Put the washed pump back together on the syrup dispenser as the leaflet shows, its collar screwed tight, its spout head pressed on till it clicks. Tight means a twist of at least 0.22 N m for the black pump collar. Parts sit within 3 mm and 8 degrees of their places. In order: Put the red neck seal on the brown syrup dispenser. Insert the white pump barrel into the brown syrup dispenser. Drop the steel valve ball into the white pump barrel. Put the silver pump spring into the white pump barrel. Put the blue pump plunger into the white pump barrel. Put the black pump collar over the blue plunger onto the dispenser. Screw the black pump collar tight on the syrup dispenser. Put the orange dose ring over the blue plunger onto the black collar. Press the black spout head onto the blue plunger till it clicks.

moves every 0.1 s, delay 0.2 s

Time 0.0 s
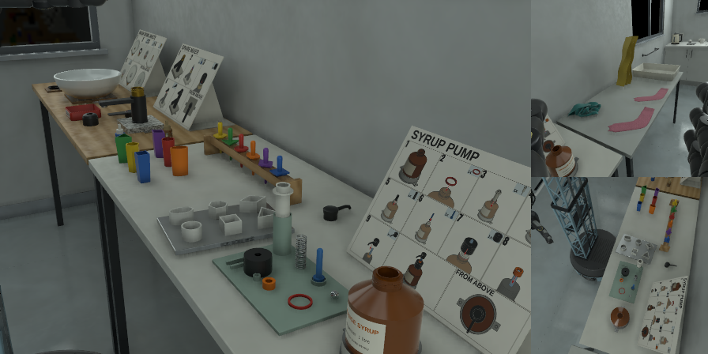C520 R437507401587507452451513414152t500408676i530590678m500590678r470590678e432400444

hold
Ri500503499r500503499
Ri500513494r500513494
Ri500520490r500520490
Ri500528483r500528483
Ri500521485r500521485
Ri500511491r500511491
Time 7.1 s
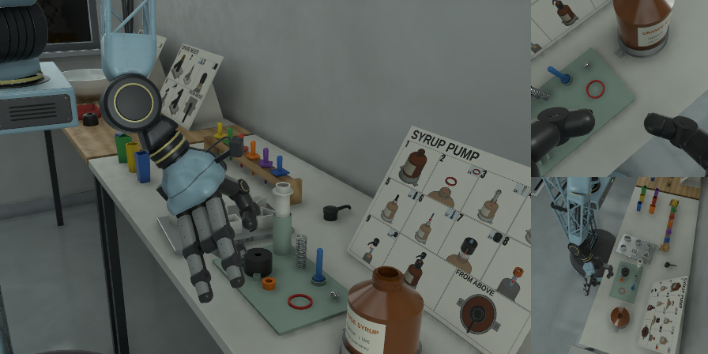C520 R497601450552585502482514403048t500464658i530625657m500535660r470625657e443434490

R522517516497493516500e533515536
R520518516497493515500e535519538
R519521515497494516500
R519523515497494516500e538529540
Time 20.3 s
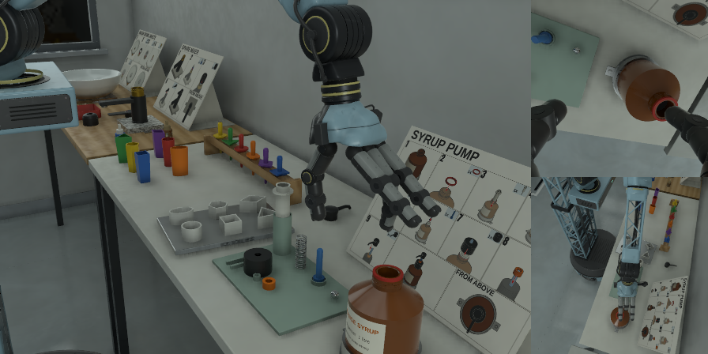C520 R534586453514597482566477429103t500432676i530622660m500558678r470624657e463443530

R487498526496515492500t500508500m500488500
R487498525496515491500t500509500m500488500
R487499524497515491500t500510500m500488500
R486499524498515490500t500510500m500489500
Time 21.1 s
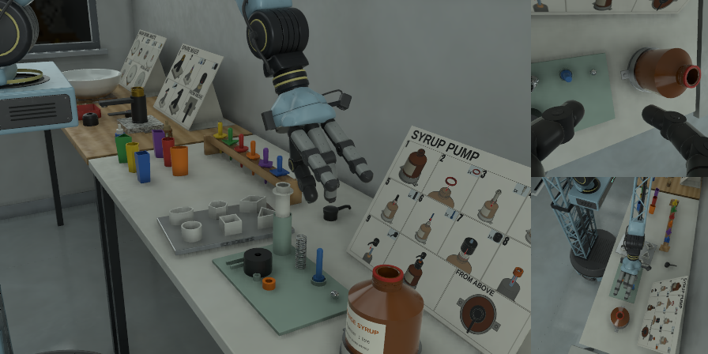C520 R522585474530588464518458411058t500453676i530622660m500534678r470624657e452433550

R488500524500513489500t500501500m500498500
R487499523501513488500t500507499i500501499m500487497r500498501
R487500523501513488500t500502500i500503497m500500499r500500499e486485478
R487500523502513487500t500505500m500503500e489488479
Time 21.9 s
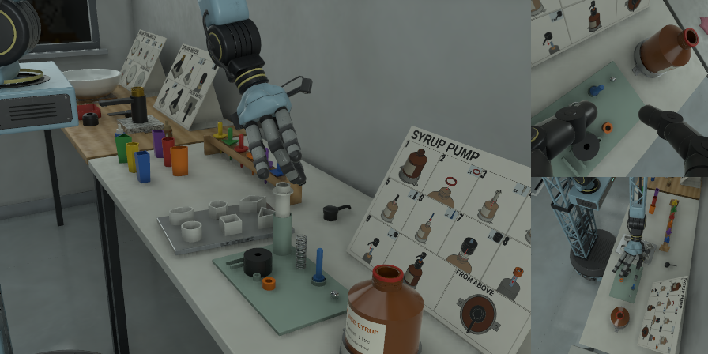C520 R513584492543577454471463412044t500464676i530624658m500532678r470619662e442424543

R487501525504511487500r500503497
R488501525504510487500r500503497
R488502526503510488500r500504496
R488503526503509488500
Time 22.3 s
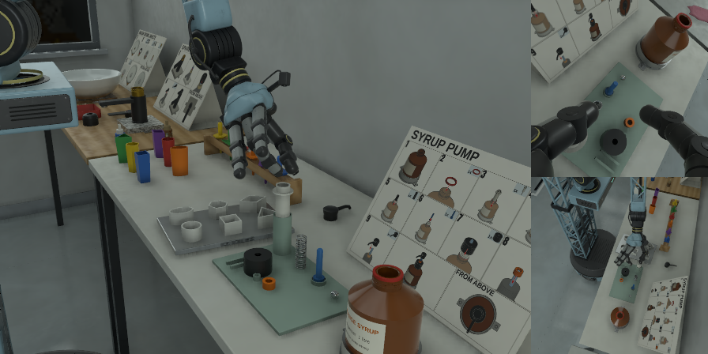C520 R507584503550571450451476416044t500465676i530625657m500533678r470616664e441424543

R488503526504508488500r500506495
R488504525504508489500
R490506524503507490500
R493509523503506492500r500505496
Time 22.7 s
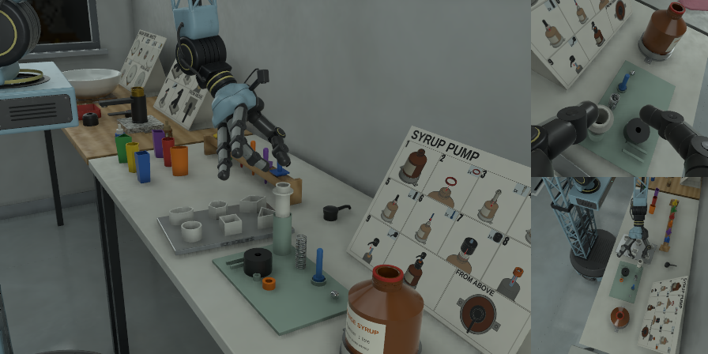C520 R502585513555565447438490423044t500465676i530625657m500533678r470617664e444426549

R499511514503504494500r500505496
R504512503502503495500r500505496
R505510497501502497500r500504496
R504506497
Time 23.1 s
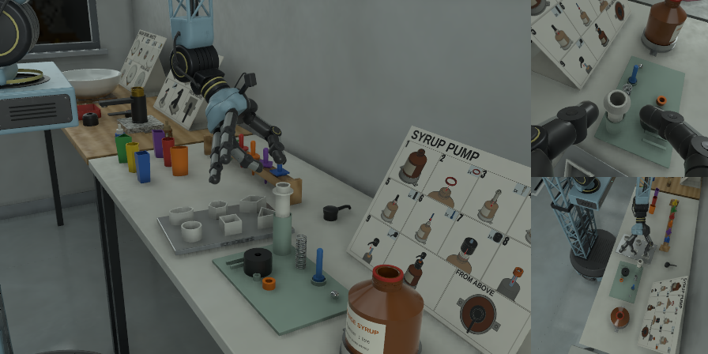C520 R501590519557562446432499427044t500465676i530625657m500533678r470622660e449432553

hold
hold
R501500500
hold
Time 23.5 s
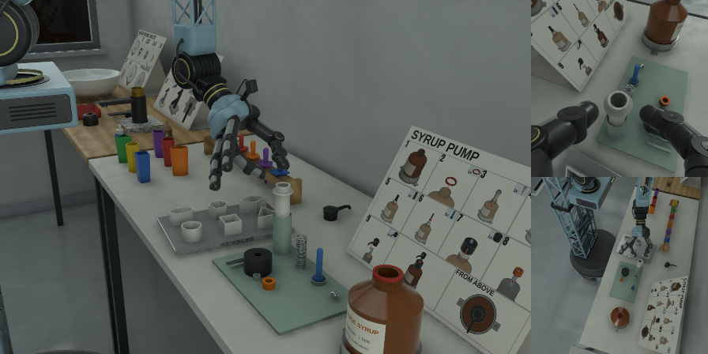C520 R502591519557561446431500427044t500465676i530625657m500533678r470624657e451433553

R501501499
R504506495
R508512491
R511514490
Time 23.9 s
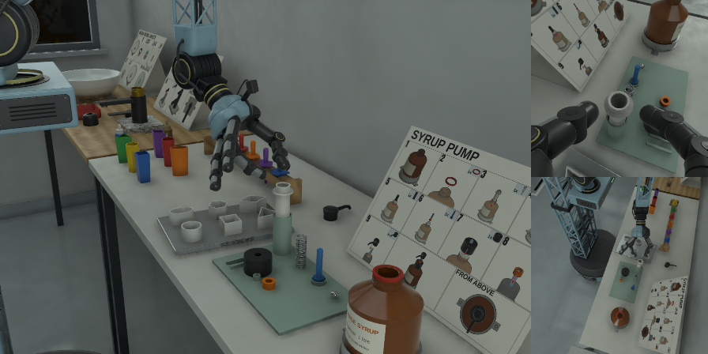C520 R503592518557561446431500427044t500465676i530625657m500533678r470624657e452434553

R510512490
R507508493
R505505495
hold
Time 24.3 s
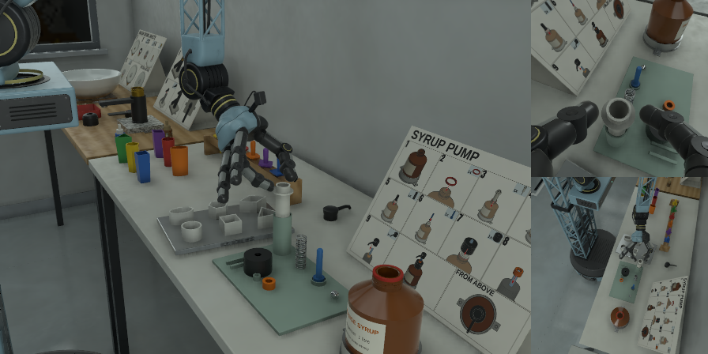C520 R507597514557561446431500427044t500465676i530625657m500533678r470624657e458439551

hold
hold
Rt500504500m500497500
Rt500507500m500493500
Rt500510500m500490500
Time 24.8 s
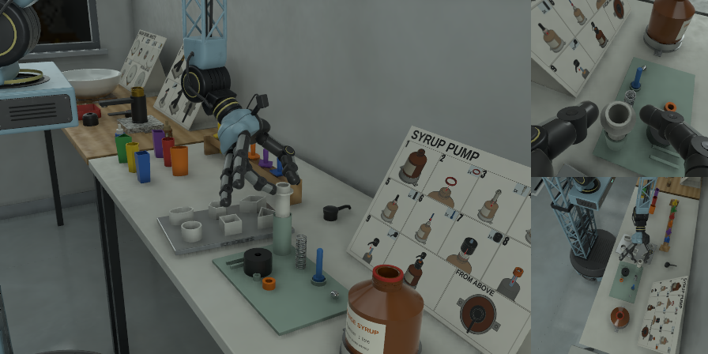C520 R508598513557561446431500427041t500467676i530625657m500531678r470624657e458440550

Rt500511500m500489500
Rt500501500m500498500
Rt500505498i500497503m500492497r500497503
Rt500510496i500493506m500483493r500493506
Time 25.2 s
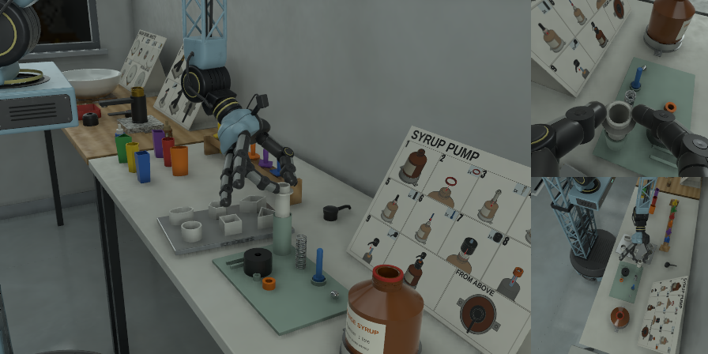C520 R508598513557561446431500427027t500474676i530625657m500524678r470624657e458440550

Rt500514495i500493506m500479492r500493506
R500495500i500492506r500492506
R500486500t500514495i500492506r500492506
R500472500i500492506r500492506
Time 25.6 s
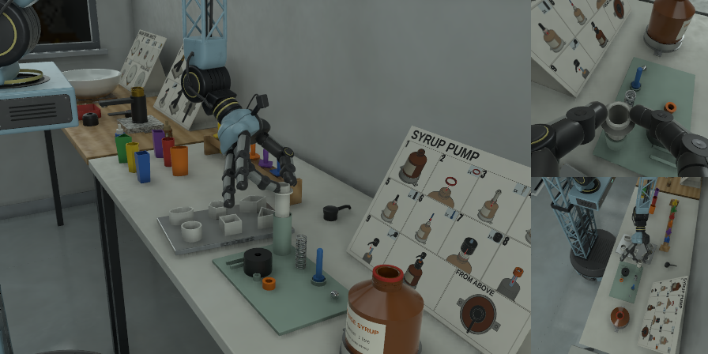C520 R508596513557561446431500427023t500475675i530616664m500521677r470616664e458439550

R499457500t500512496i500492505m500484495r500492505
R500447499t500508498i500492505m500491498r500492505
R501444496t500507498i500492505m500492498r500492505
R505447488t500506498i500492505r500492505
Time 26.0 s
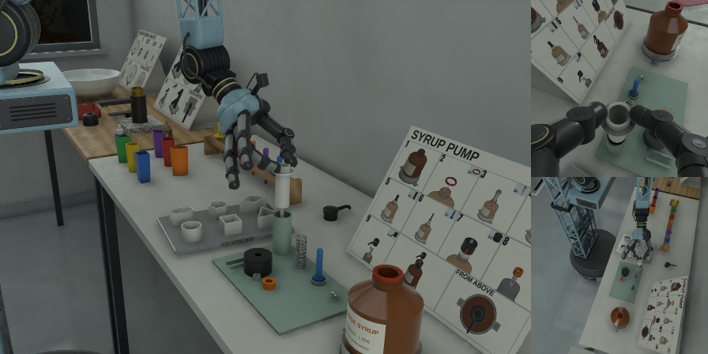C520 R508581513558561446431500427023t500475675i530607670m500522678r470607670e443425548

R512455472i500493504r500493504
R519463457500500500500i500496502r500496502
R524471447500499500500t500507498m500490497
R525476444t500506498i500498500m500491497r500499500
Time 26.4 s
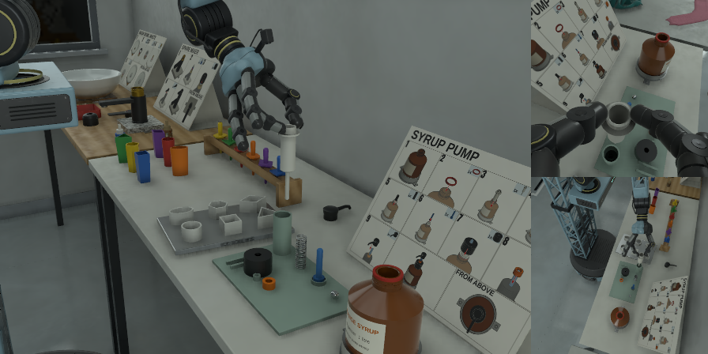C520 R512562503557561446431500427024t500475675i530599675m500522678r470599675e425413541

R525480443500499500500t500508498m500489496r500499500
R525484442500499500500t500509497i500497501m500486495r500498500
R525487441500498500500t500511496m500484494r500497501
R525489441t500513496i500498501m500482494
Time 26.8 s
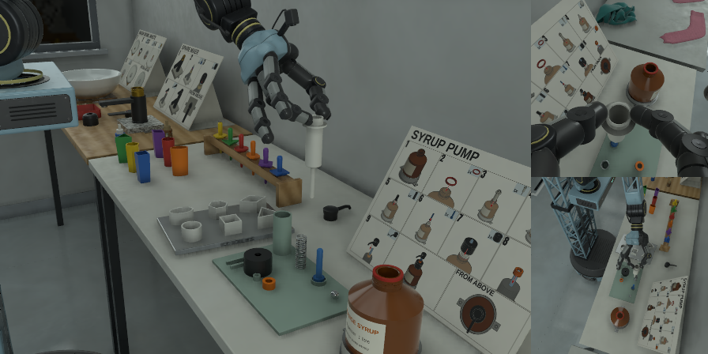C520 R523553479558562447433500426023t500475676i530597675m500522678r470597675e423412532

R525490440500499499500t500514495m500480492
R526493441499499499500
R526498440
R525502443500499499500
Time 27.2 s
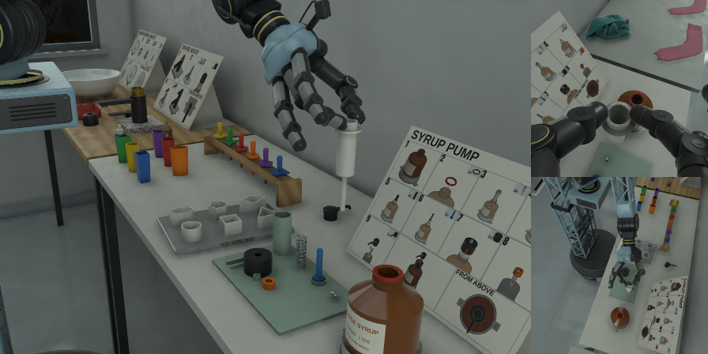C520 R534549454559562448434499425023t500475675i530595676m500521677r470595676e428415522

R522509451
R517514461500499500500
R511517478
R505516490500499499500
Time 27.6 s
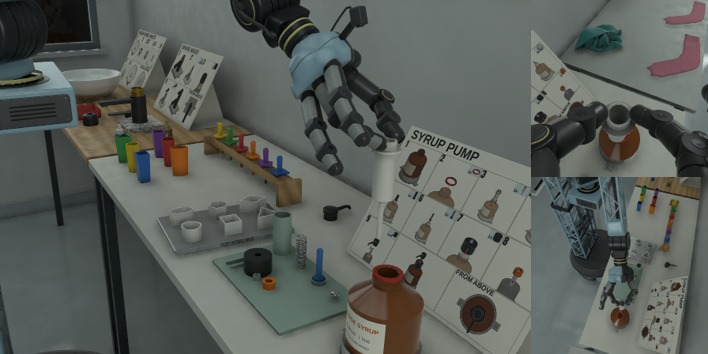C520 R543553431559562448435499424023t500475675i530595676m500521677r470595676e436422509

R501513499m500481493
R500508500t500510497i500499500m500486496r500499500
R501504502t500507498i500498501m500490497
Rt500506498m500492497
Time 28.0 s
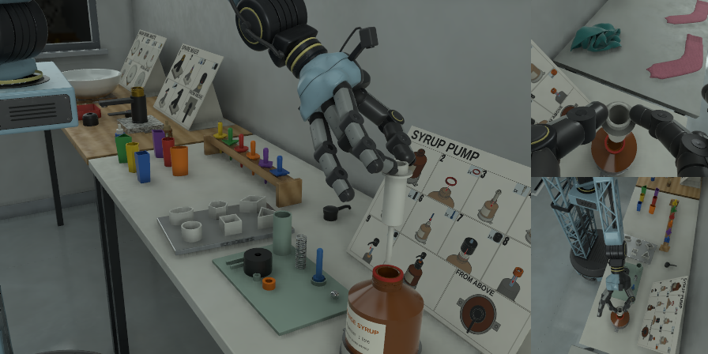C520 R544557430560561449435500424023t500475675i530594676m500522678r470594676e439425504

Ri500500501m500492497
Ri500501500
R500502500r500501500
R500509500
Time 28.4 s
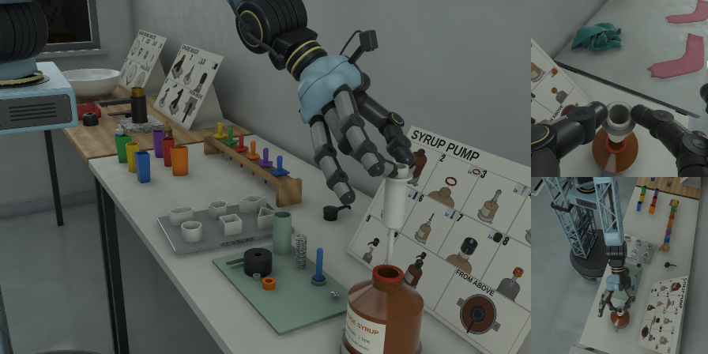C520 R544557430560561449435500424024t500475675i530594677m500522678r470594676e439425503

R499518499
R500529500
R500533501
R500529500
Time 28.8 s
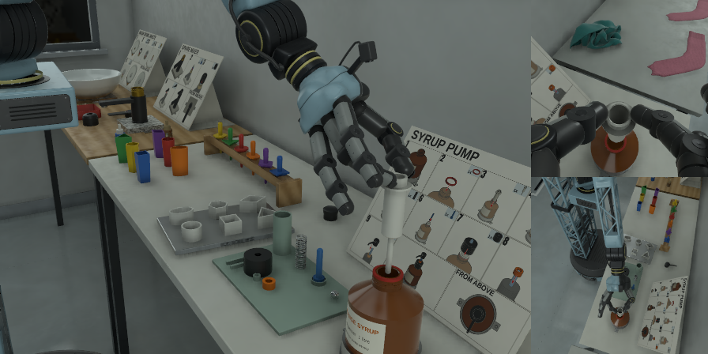C520 R544564430560561449435500424024t500475675i530594677m500522678r470595676e442429500

R500521500
R499513500
R500507501
R500503501
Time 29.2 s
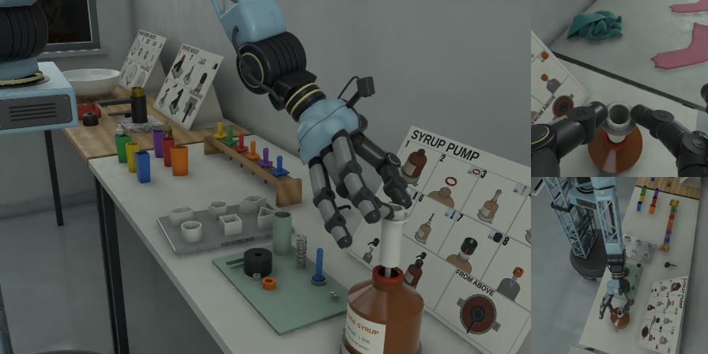C520 R544574430560561449435500424024t500475675i530594677m500522678r470595676e447434496

hold
hold
R500504500
R500508500
R500511500
